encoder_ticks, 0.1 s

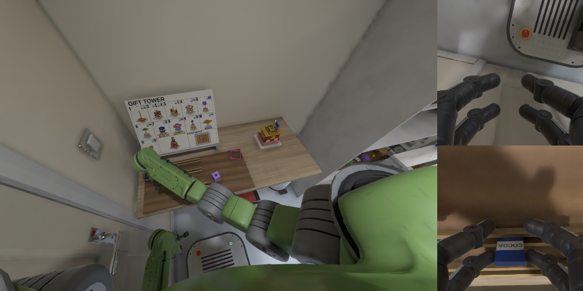R joints -46 20 35 43 137 111 100, 488 180 902, 17 0 -99, 1 100 0, 29, tips 18 -22 147, 18 22 147, -18 24 147, -18 -24 147. L joints -4 -33 -5 109 24 -85 40, 195 192 690, 0 0 -100, -98 -20 0, 21, tips 18 18 146, 18 -18 147, -18 -18 147, -18 18 147. Torso joints 783. Base. Head -14 53. Camera 103 -16 1622, 58 -14 -80, -24 -97 0
1525,2277,2443,2538,3608,3307,3186,29,18,-22,147,18,22,147,-18,24,147,-18,-24,147,2006,1676,1996,3287,2326,1082,2500,21,18,18,146,18,-18,147,-18,-18,147,-18,18,147,783,0,0,2048,1890,2654

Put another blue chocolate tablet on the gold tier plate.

1524,2276,2445,2538,3606,3310,3184,21,18,-21,147,18,21,147,-18,22,147,-18,-21,147,2006,1676,1996,3287,2326,1082,2500,21,18,18,146,18,-18,147,-18,-18,147,-18,18,147,783,0,0,2048,1890,2654
